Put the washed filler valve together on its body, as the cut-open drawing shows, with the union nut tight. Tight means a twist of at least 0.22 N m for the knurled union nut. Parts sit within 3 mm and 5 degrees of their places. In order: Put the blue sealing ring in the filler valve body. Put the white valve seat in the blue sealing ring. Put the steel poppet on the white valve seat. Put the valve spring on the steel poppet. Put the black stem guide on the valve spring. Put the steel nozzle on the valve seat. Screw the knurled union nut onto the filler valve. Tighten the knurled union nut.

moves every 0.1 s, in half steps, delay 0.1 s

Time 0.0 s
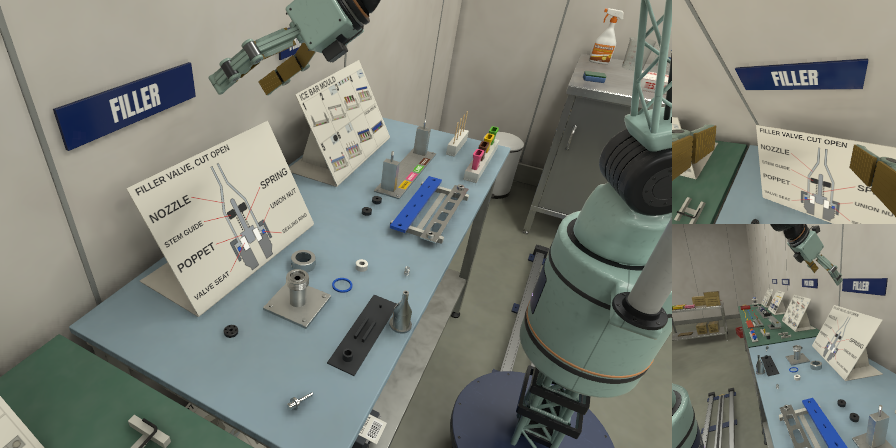C536 R454580463422563504531532590176e611453455

hold
B500497503
B500491512
B500481525
B500470537
B499461548
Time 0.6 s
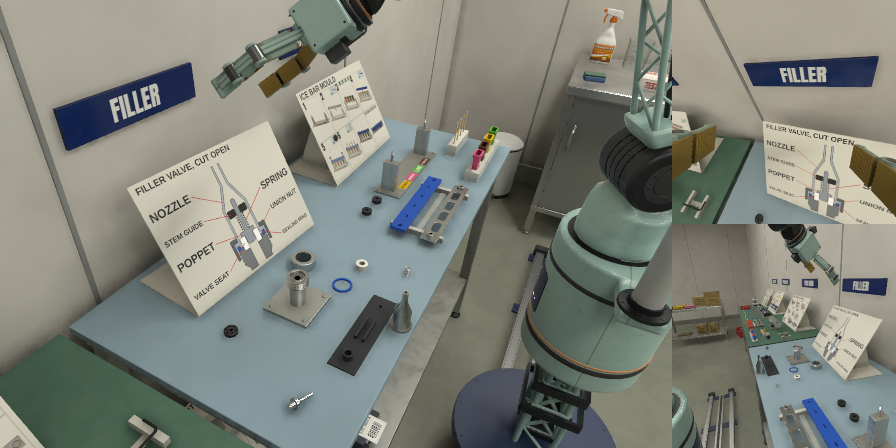C536 R456580458422563501527532591176e613453456

B497453558
B494446567
B491441573
B488437577
B484436579
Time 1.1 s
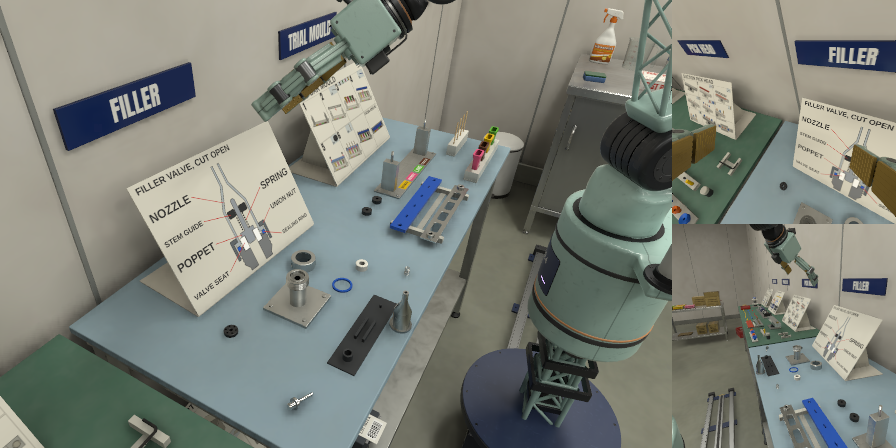C536 R476580432425563481503531595176e629453471

B479437579
B476440578
B475445574
B475452567
B476460559
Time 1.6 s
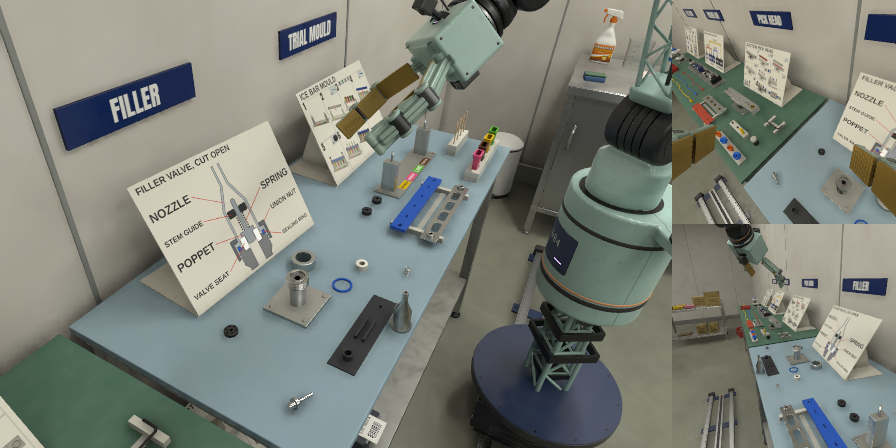C536 R509580410432563463479531593176e645453484

B478467550
B482475539
B487483528
B492492515
hold
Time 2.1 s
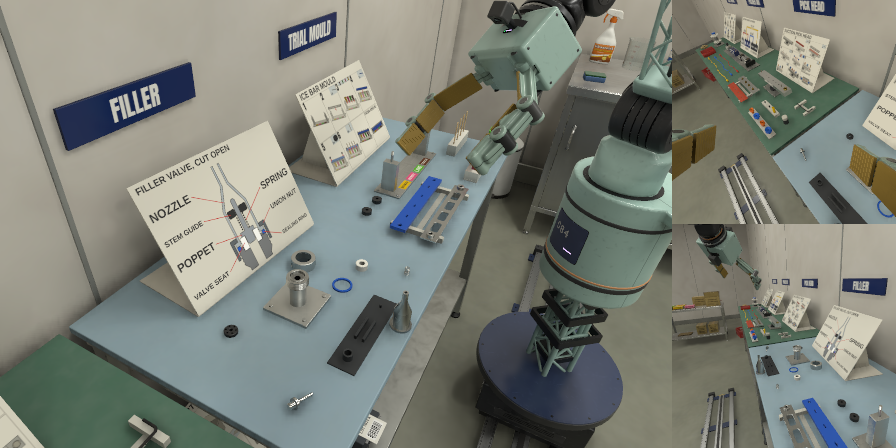C536 R535580398438563453465532588176e660453494

hold
hold
hold
hold
hold
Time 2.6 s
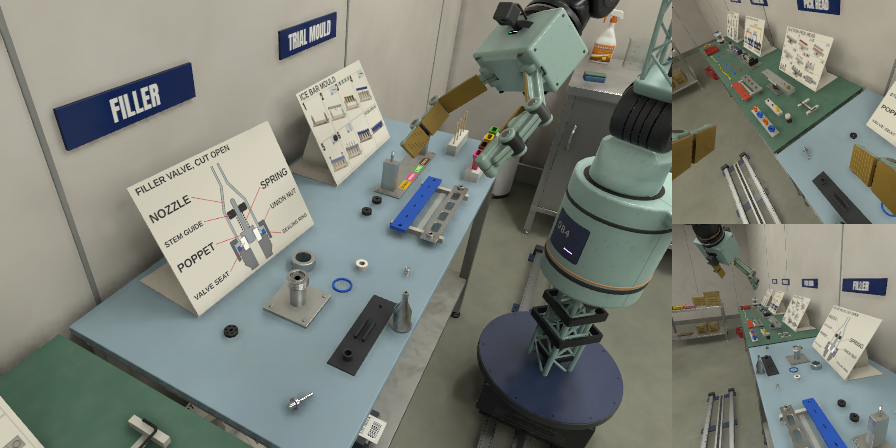C536 R535580397439563452464532588176e659453494

hold
hold
hold
R497510508501502496497
R490526519503504492489
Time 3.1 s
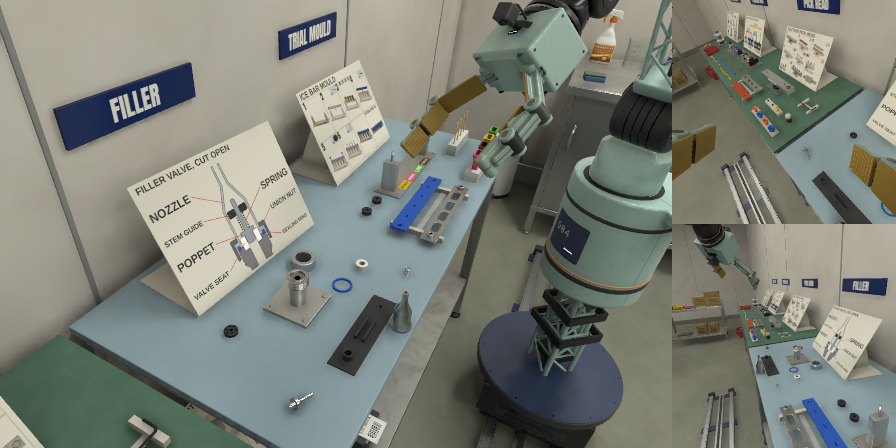C536 R535581398439564453465532588176e659453494

R483548537504508487500
R478562547506512483486
R478554545506512485500
R484538534507508489500
R488530530507508491500
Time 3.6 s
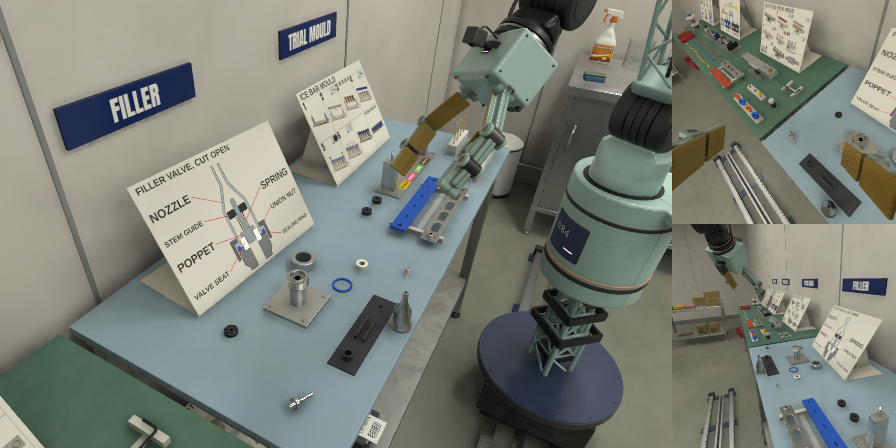C536 R531594407443572460476532592158e652455491

R484528530507508493500
R484530528507508493495
R486540530509510493500
R481552539511514492500
R478562543515516492497
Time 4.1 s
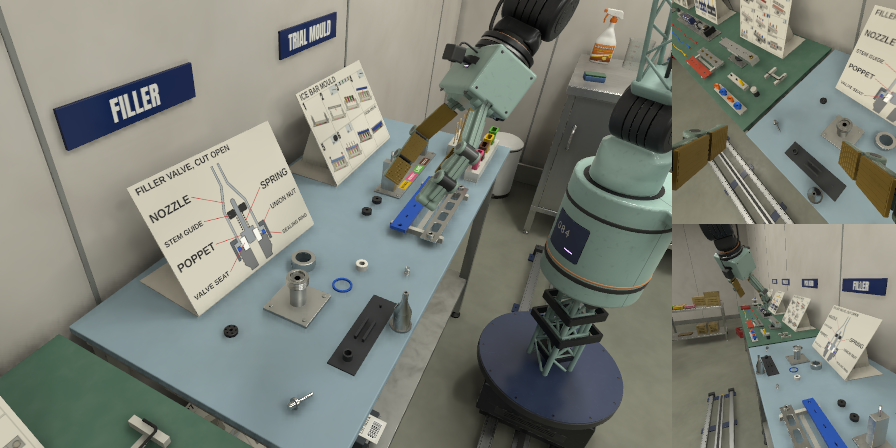C536 R528604415447579469485528595153e645457489

R476570548517518492500
R474578550519520493500
R478582547520520495500
R479584543520518499500
R479586543520518501500
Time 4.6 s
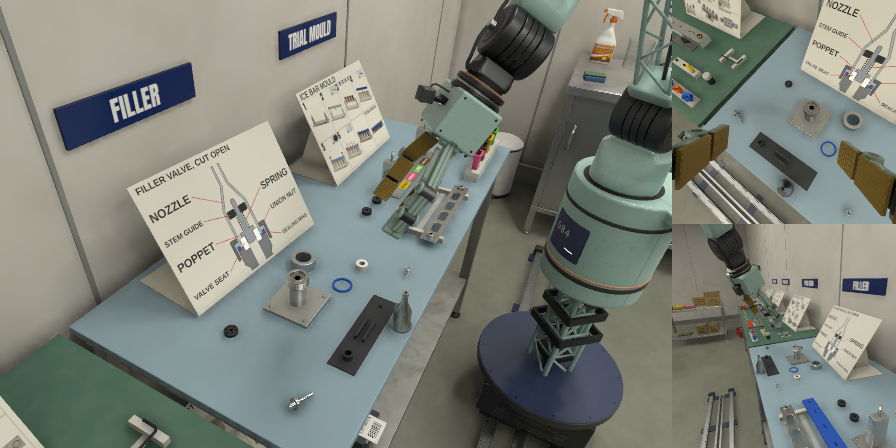C536 R522625427448585490502513599150e631465479

R481588543521518503500
R485576536517514506500
R486562528513510506500
R492540519509506505500
R497526510506504503500
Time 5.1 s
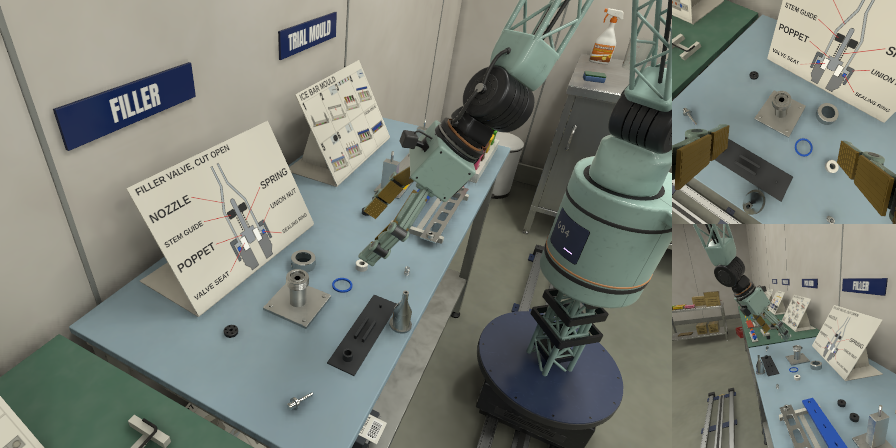C536 R517643436445583505512501599150e619475469

R501514506
hold
hold
hold
R497512508500500500477
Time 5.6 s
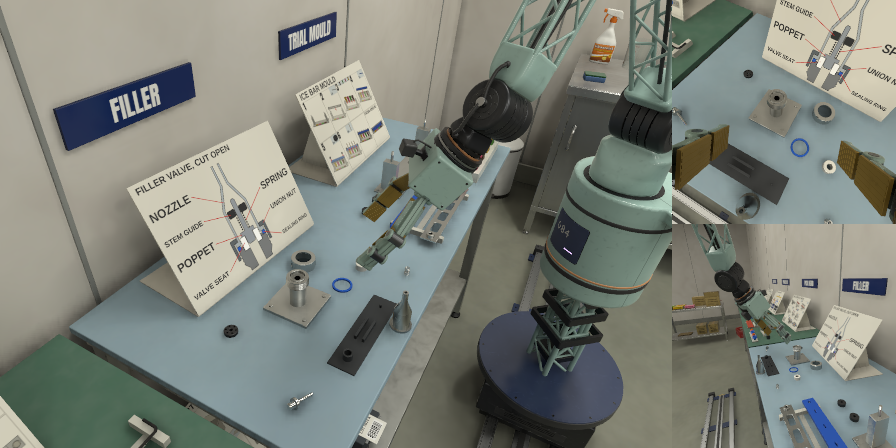C536 R518645436445583507513500599150e617476467

R490528519500500500460
R482554533500500500460
R478576543500500500460
R474588548
R476586548500500500460
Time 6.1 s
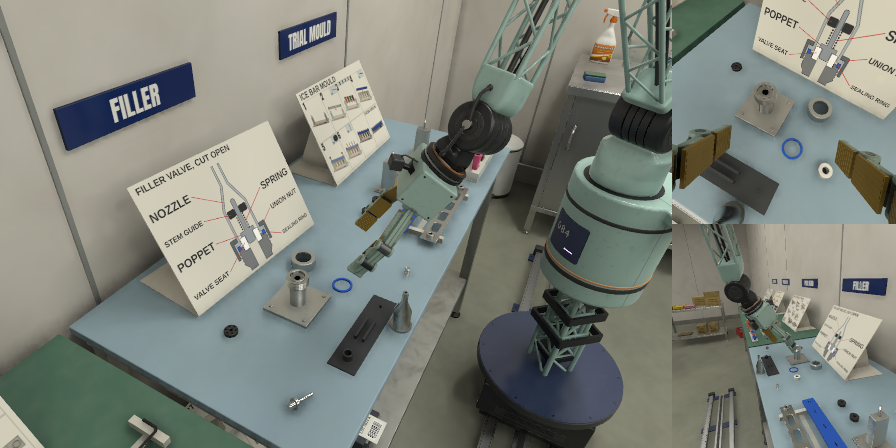C536 R513660445445583508513500599132e605484467

R483572539500500502460
R488556528500500502460
R492536517500500502463
R495520509
R499508504500500500500
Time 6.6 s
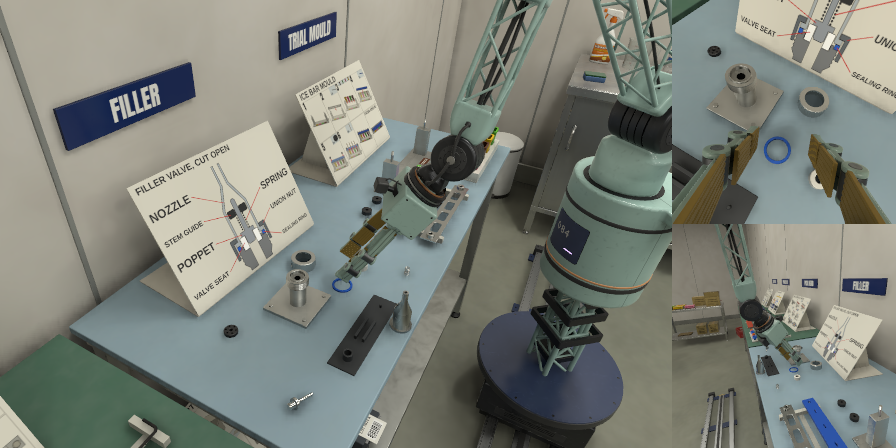C536 R510673452445583508513500599067e595492466

hold
hold
hold
R499508504500498500460
R495518511500496500460
R492530515500496500460
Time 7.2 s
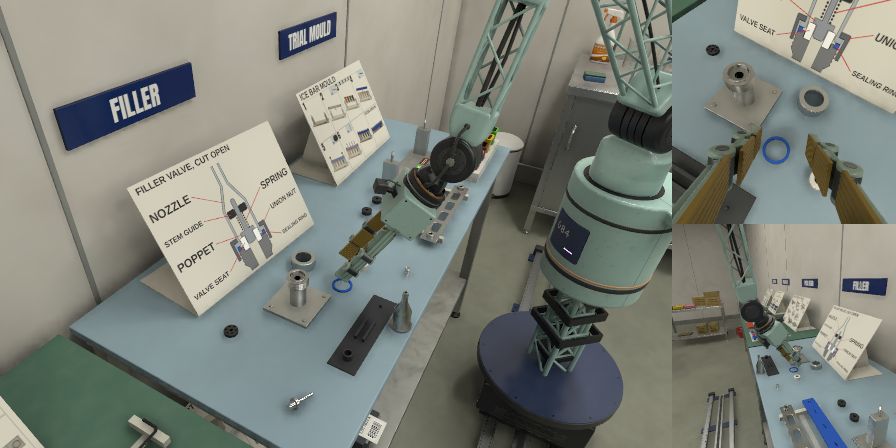C536 R509674453445583507512500599066e592494467

R492536515498498500460
R493534511498500500467
R497528504500500500500
R500520500
R500514500
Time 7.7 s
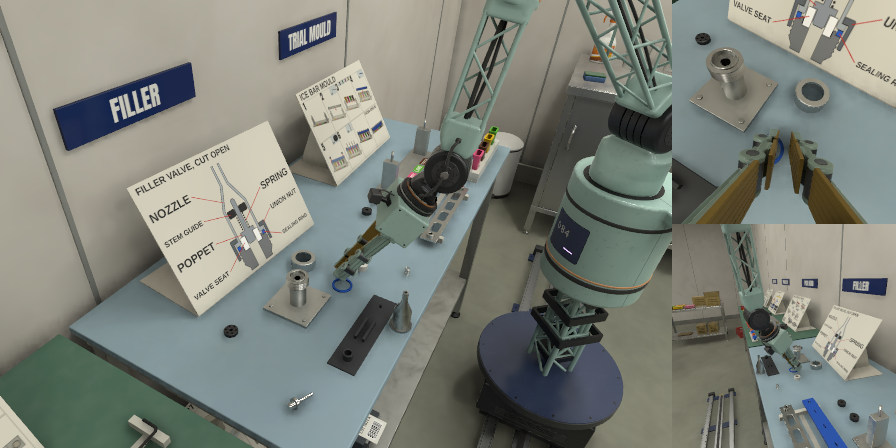C536 R508682456445583506511500599017e587499467

R500508500
R500504500500500500483
R500500500500502500500
R500500500500504500500
hold
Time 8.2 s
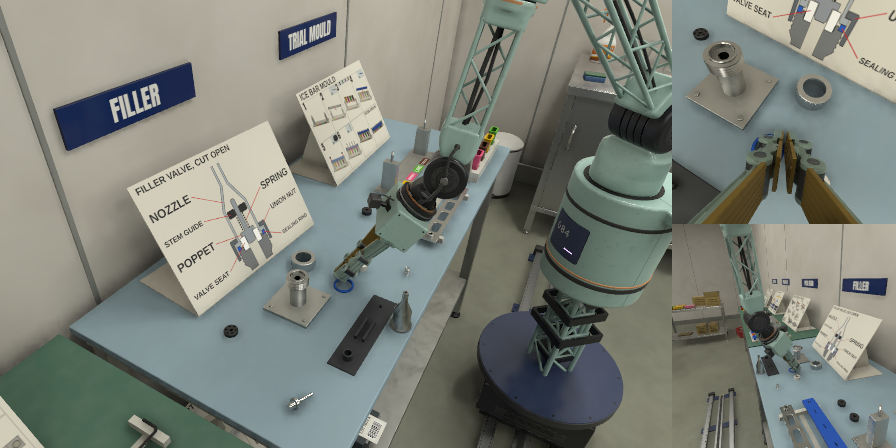C536 R508684456445583507512500599004e585501465

hold
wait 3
R498500500
hold
hold
hold
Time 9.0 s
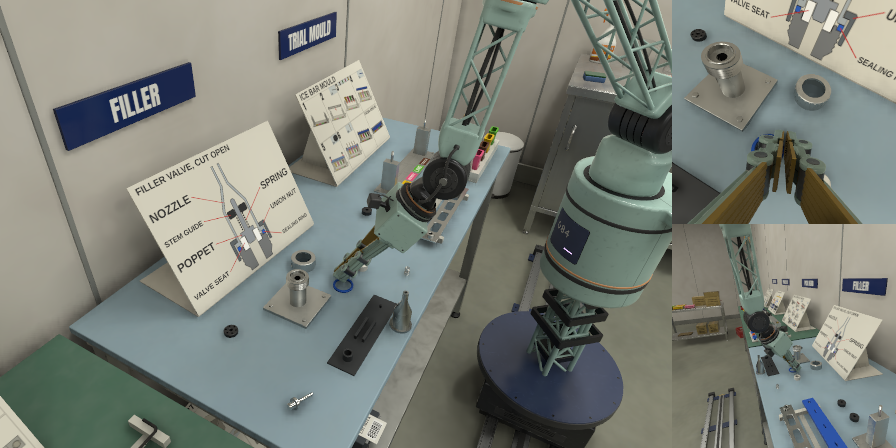C536 R507684456445583507513500599003e585501465

R498482498
R496462497
R490434485
R476416473
R466412456500498498500
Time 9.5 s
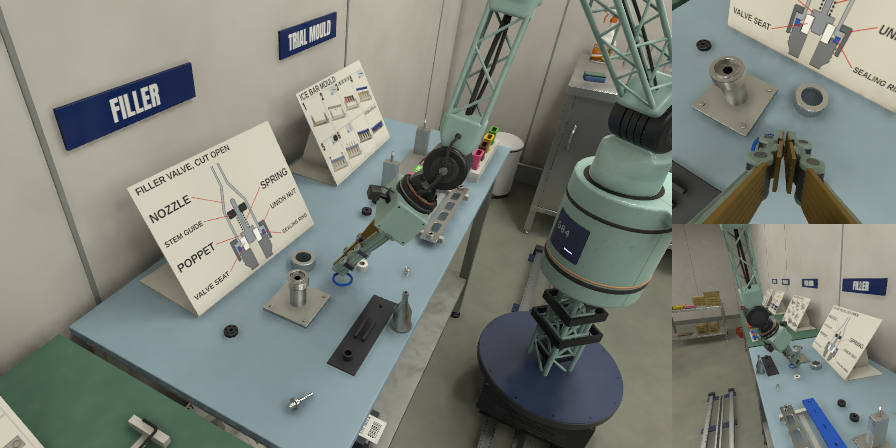C536 R506677454444583507512500599003e590496467

R456424445
R454452446500498500500
R459474453500498502500
R469490466
R483496480
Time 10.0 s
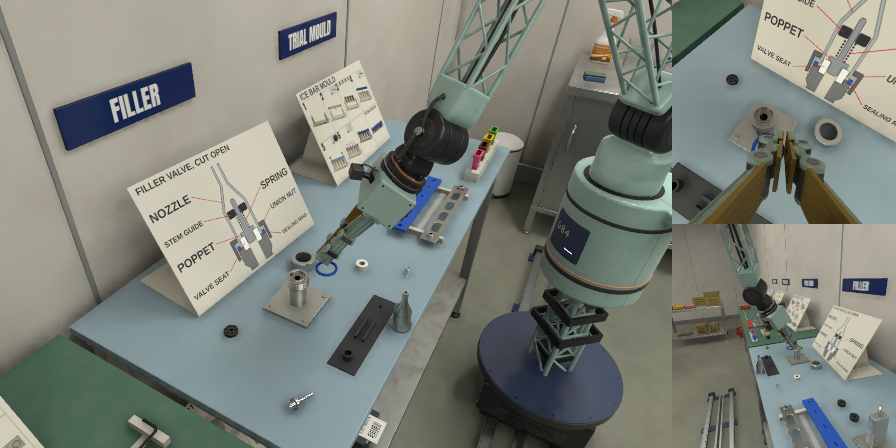C536 R495660441446584507511499599003e597491466

R493498493
hold
hold
hold
R488500502
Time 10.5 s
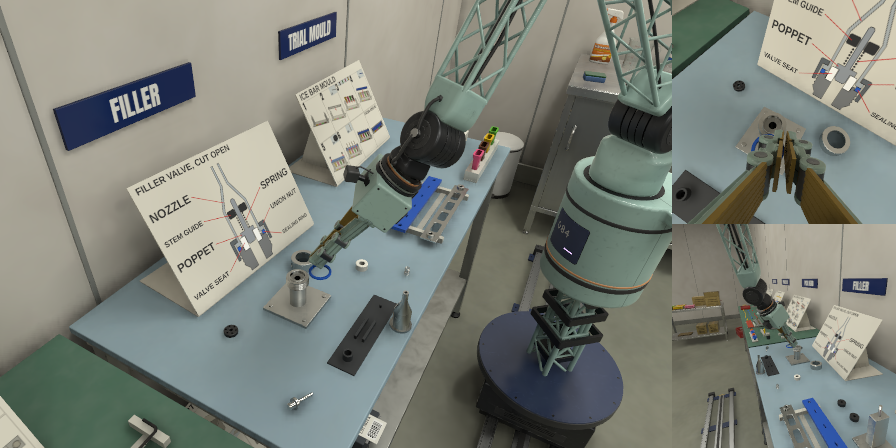C536 R494660439444583506511500599003e597491466

R474502503
R462504505
R456502504
R458504502
R462510503
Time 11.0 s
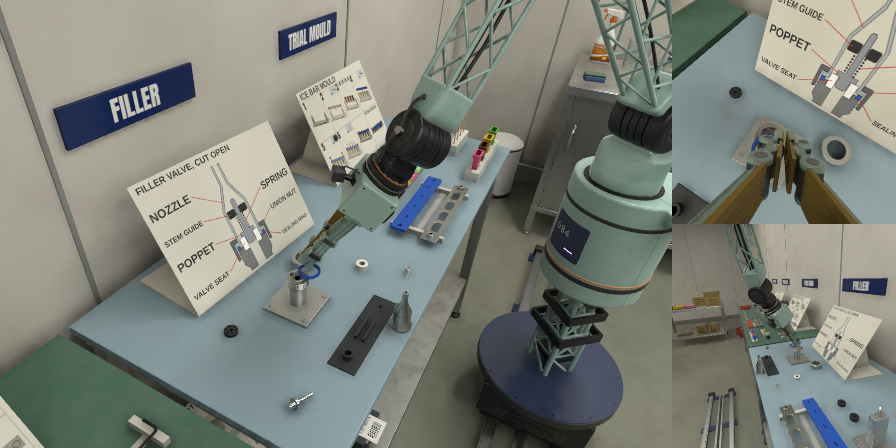C536 R487660440445583506511500599003e593493467

R476510503
R490510501
R500508498
R500510500
R500506500
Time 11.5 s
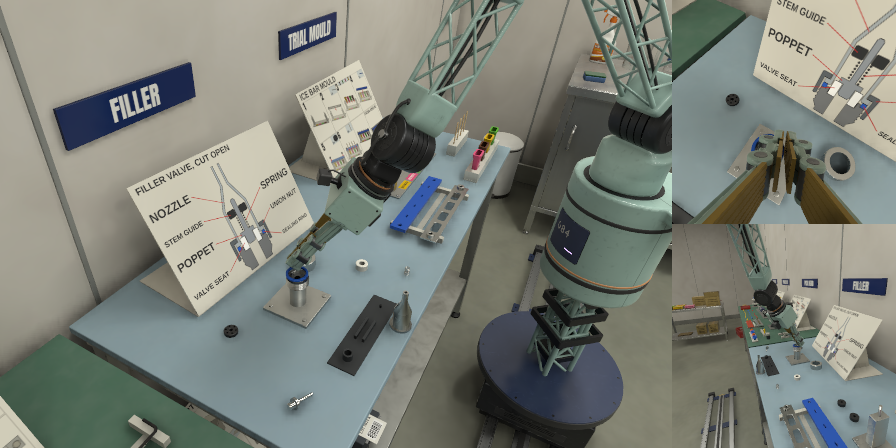C536 R482663440445583506511500599003e589497467

hold
hold
R500502500500500500510
R500500500
hold
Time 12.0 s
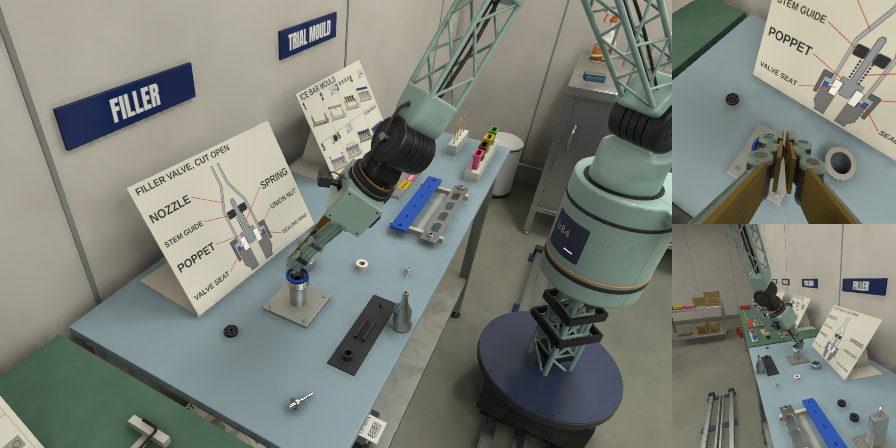C536 R482664440444583506511500599005e589497467

hold
hold
hold
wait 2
R500486500
R502474502500500500504
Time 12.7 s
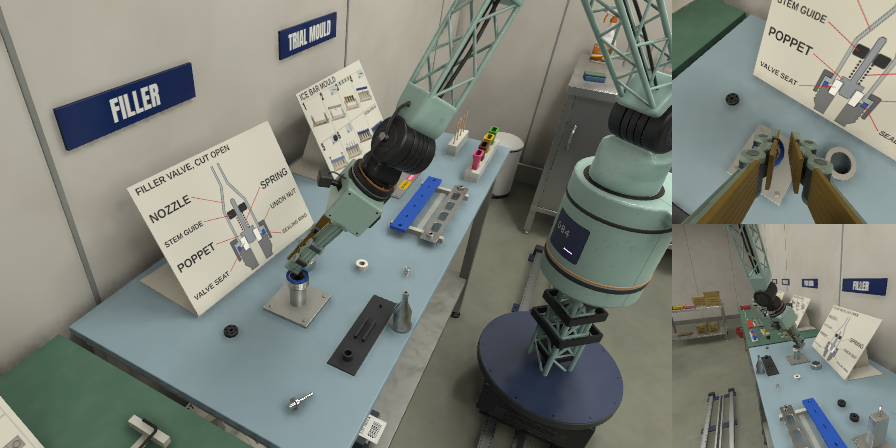C536 R482664440445583506511500599016e589497467

R511466507
R522472515500502500517
R542488529
R560508540500504498516
R573522549
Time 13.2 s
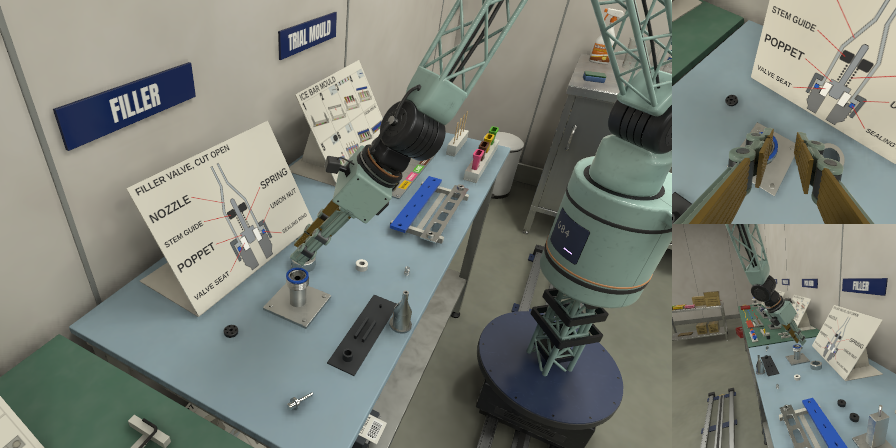C536 R488658445444583506512500599036e595490470

R580526552502506498510
R582530554502506498500
R582532554501506496503
R578536554501506496500
R573536549501506496500
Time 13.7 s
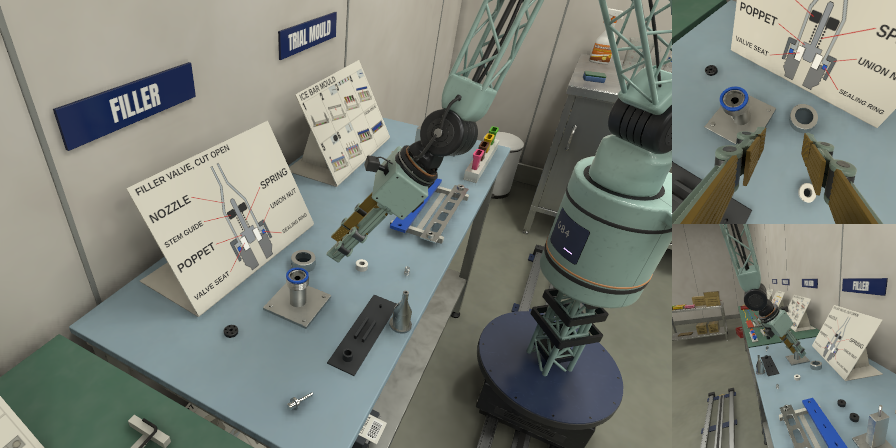C536 R507664457445583508515501599055e598487473

R558532539501506496500
R542524531
R527516521
R516510512
R507504505502502498500
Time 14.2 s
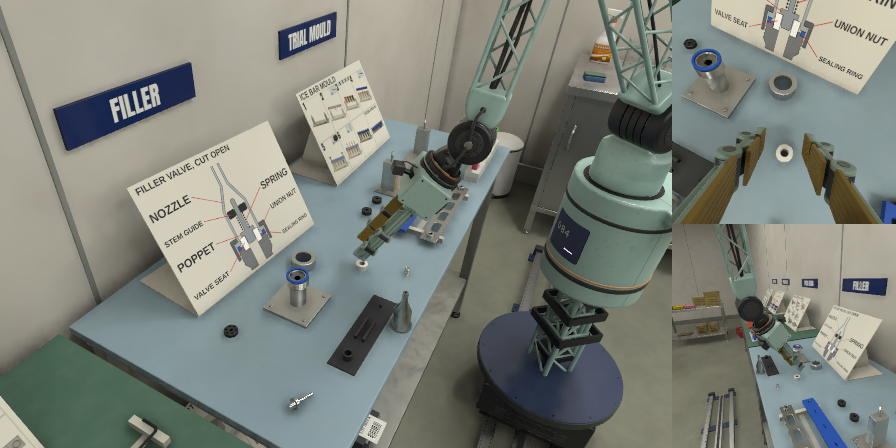C536 R521670466446584509518501598056e598487474

hold
hold
hold
R496514501500498500500
R492528501500496500495
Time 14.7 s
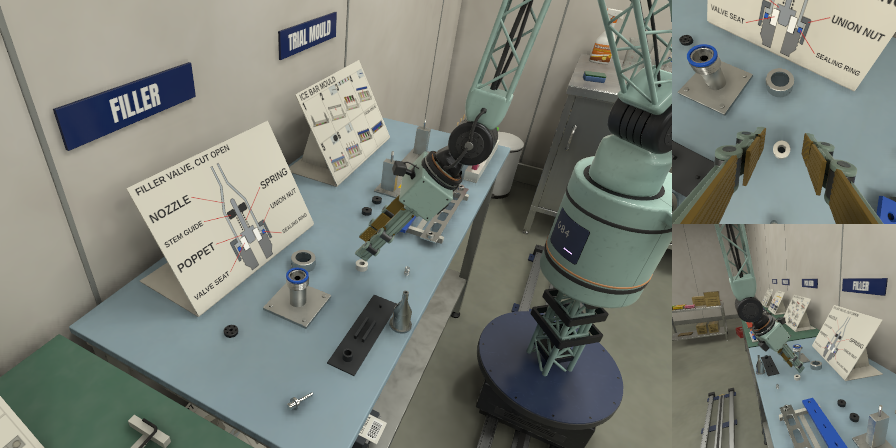C536 R521671466447584510519500598056e598487473

R488542502
R488544502500498500489
R492538501
R496526501500500500500
hold
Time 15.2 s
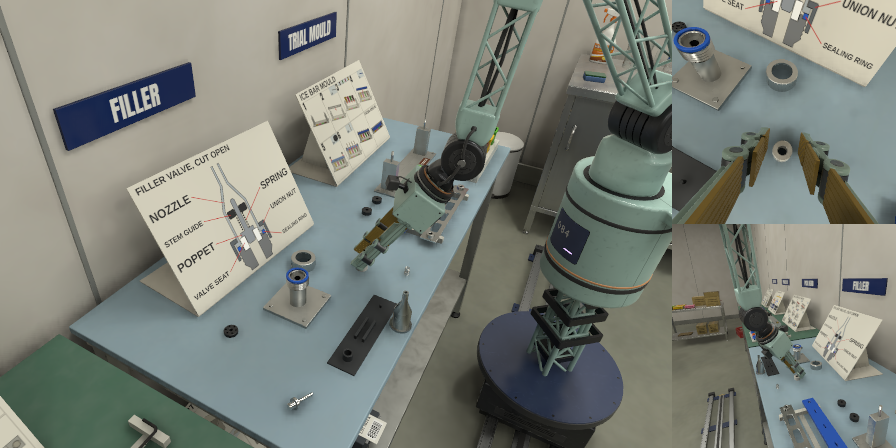C536 R519681467447584509517500599044e589496471

R500502500500500500481
R500500500500502500500
R500500500500504500500
R500500500500504500493
hold
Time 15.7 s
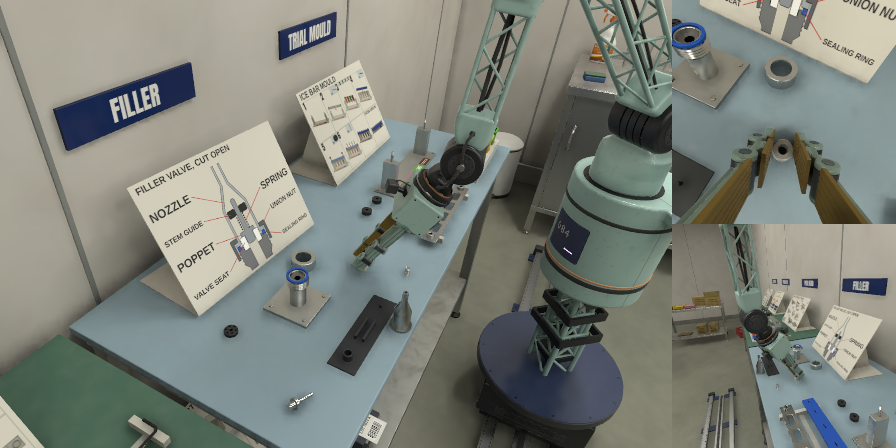C536 R519682467447584510518500598029e589496470

hold
R498484498500500502500
R493464493
R477440479503498504500
R457430463507496505500
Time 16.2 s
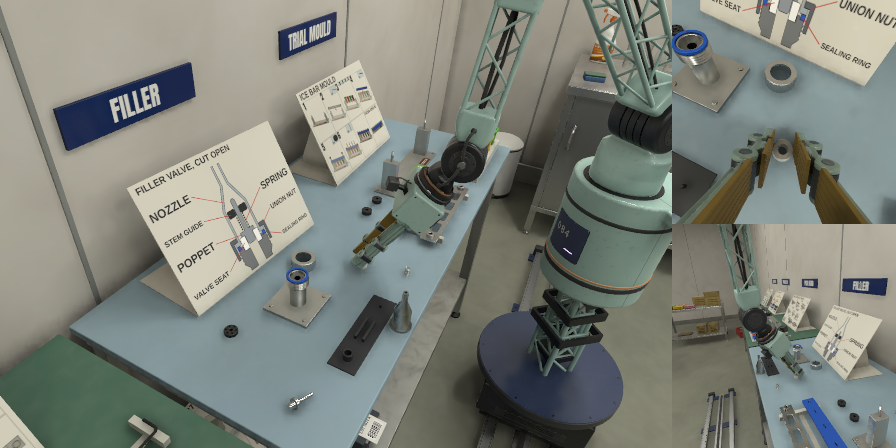C536 R518677466446583510519500598029e593491471

R439428450506496503500
R432434440506496501500
R423448434502496502500
R418458430498496502500
R416474430496494501500
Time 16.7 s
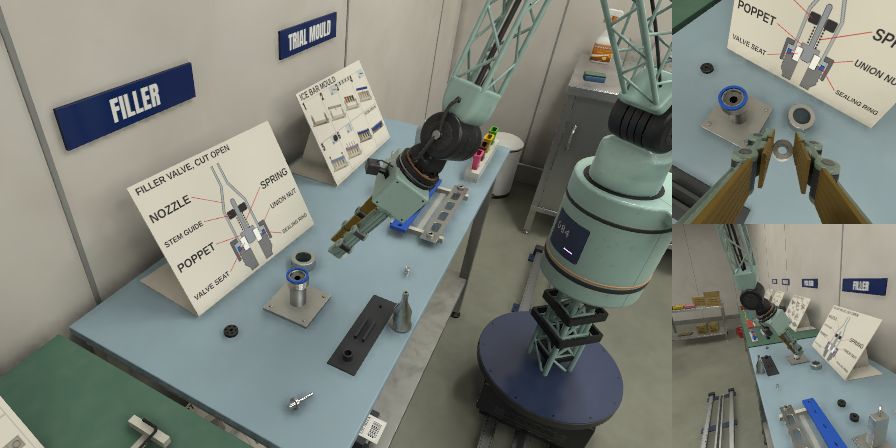C536 R501660451445583512516496599029e598489468

R420484432494492499500
R430492443494494501500
R446494457494494501500
R466496472
R482500486496496503500
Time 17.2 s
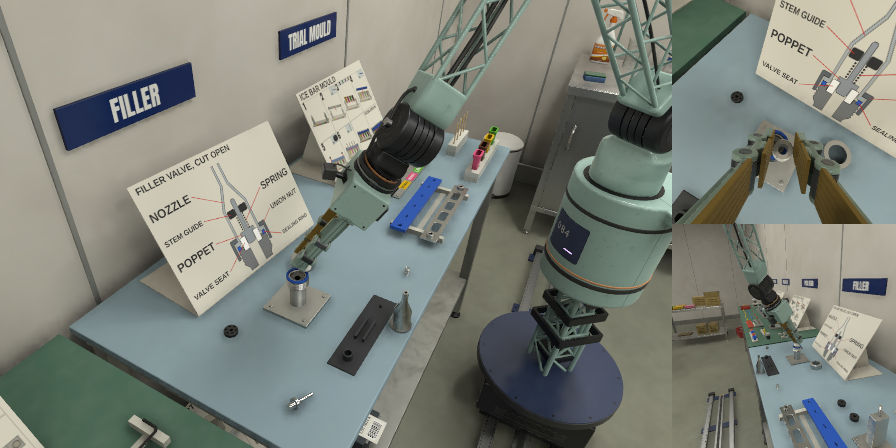C536 R484658437447585508512498599029e593494465

R492500497
hold
hold
hold
R502508500
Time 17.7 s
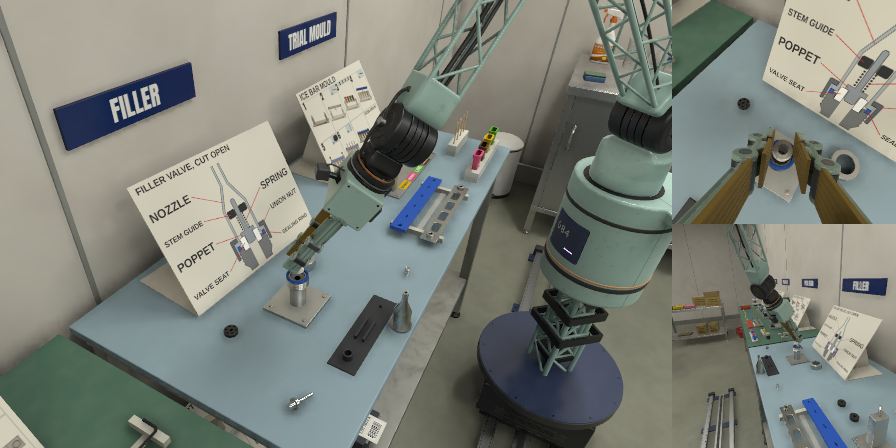C536 R482657435446584506510500599029e592494466

R502516500
R500518498
R500514500
R500512500
R500512500
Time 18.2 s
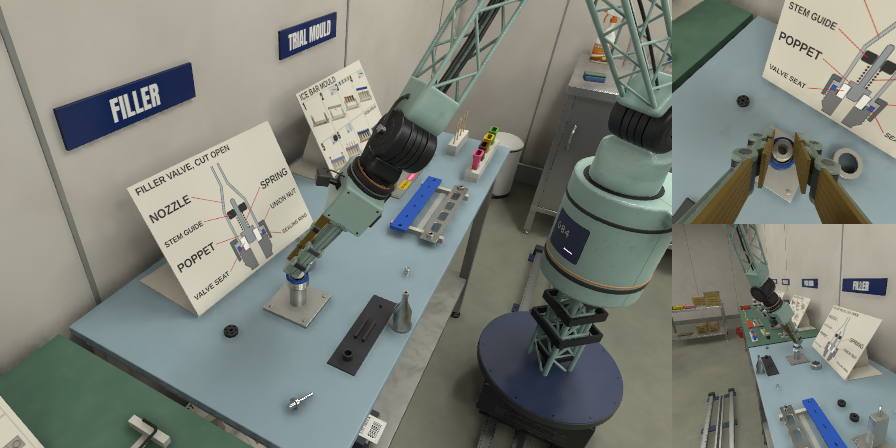C536 R482661435446584506510500599029e591497464

R500512500
R500512500
hold
hold
R500502500500500498515
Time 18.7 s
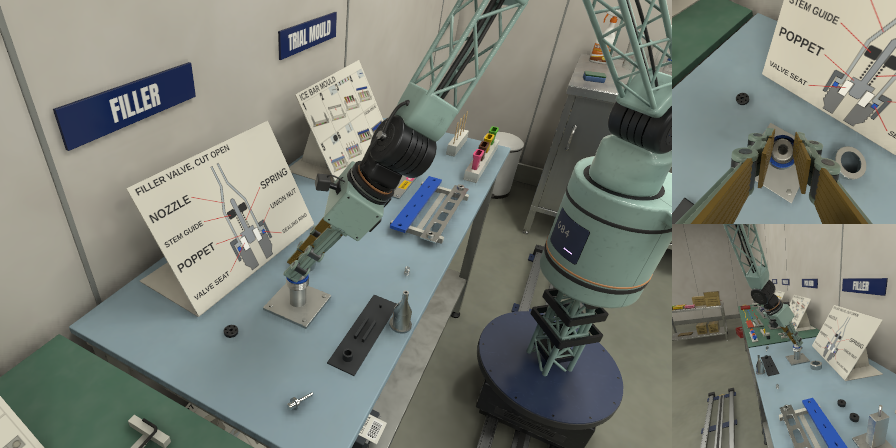C536 R482663435446584506510500599029e590498464

hold
hold
hold
hold
hold
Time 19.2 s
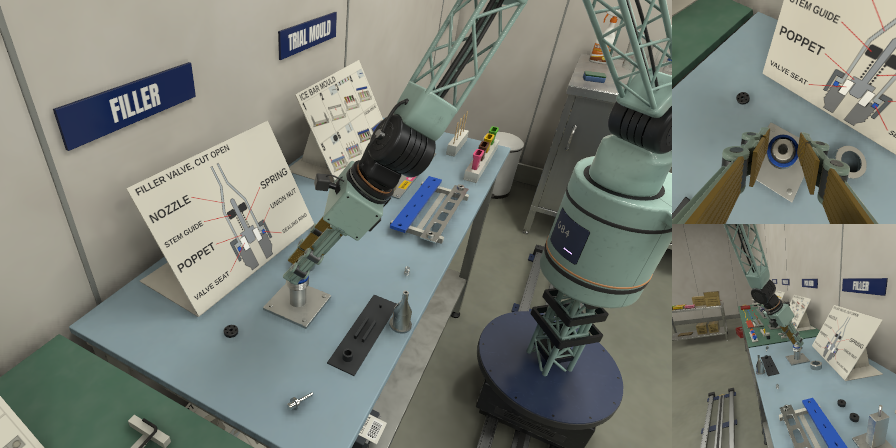C536 R482663435447584506510500599044e590497464

hold
R508486501
R516470500498500502500
R527450494496500503500
R531446488492506503500
R524460471482522498500
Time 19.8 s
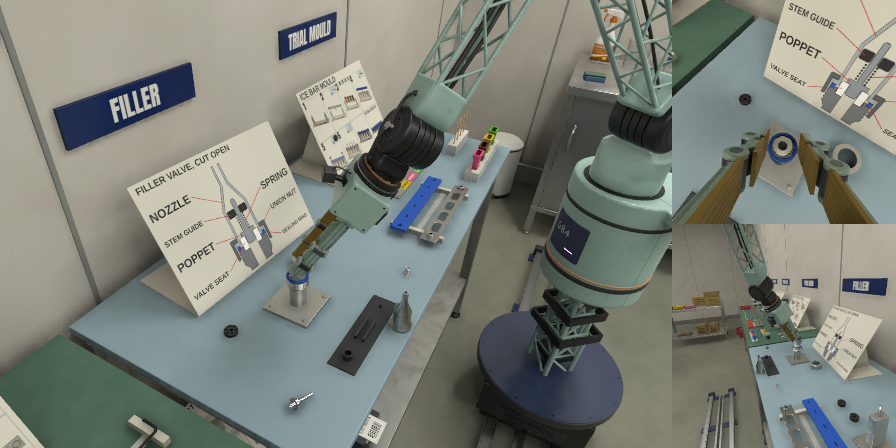C536 R486656434445584504511502599044e597491466

R516486453469540496500
R508510436459558491500
R506518425452568488497
R504520421450572486500
R502522421450570486500
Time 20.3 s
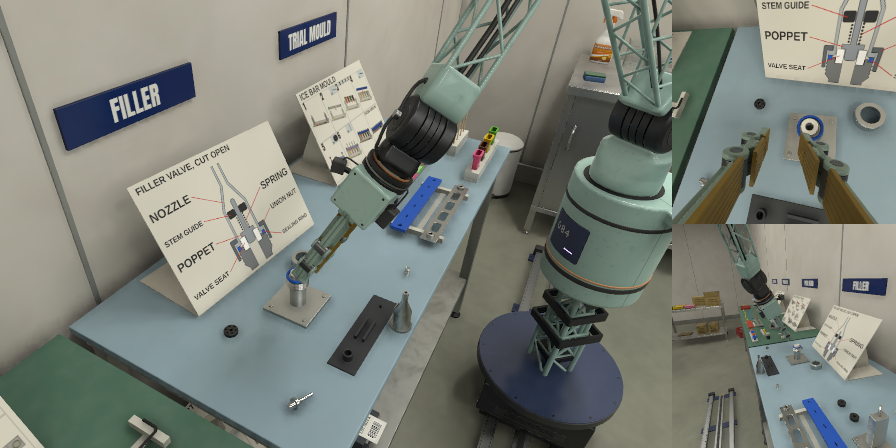C536 R489654421450587501549528583044e598492462

R504524423448570487500
R504526425448570485500
R502528427449572483500
R502532427451572480500
R503534429451570480500
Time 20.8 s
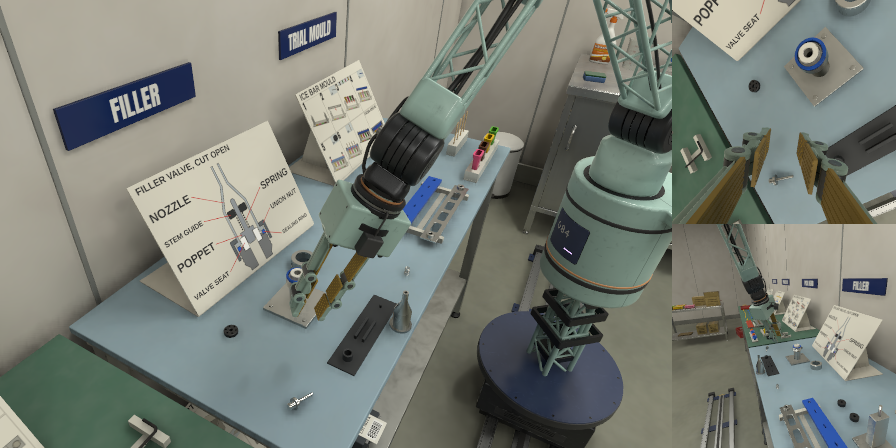C536 R490660401459591491589541517041e594499454

R503536431453570478500
R503538433455570478500
R504538437459566477500
R503532449463554481500
R503526461472540484500
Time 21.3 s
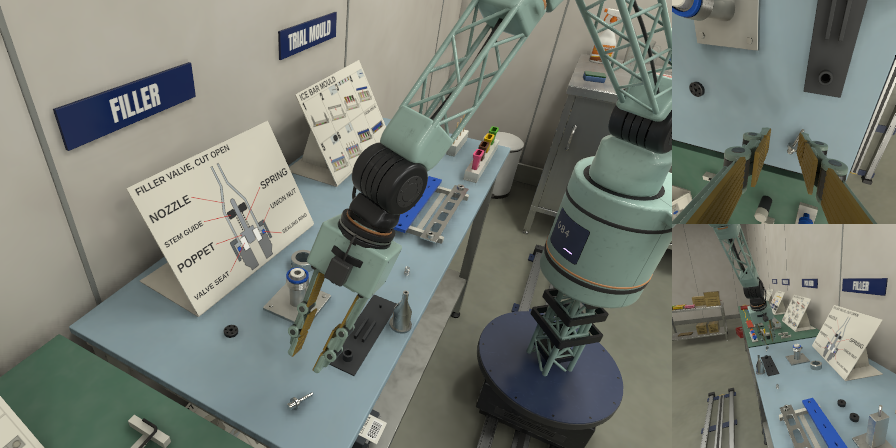C536 R491670382468592478579513440041e587510447

R501516476480526488500
R500508486489512493500
R499502496494504499500
R500502500498500500500
hold
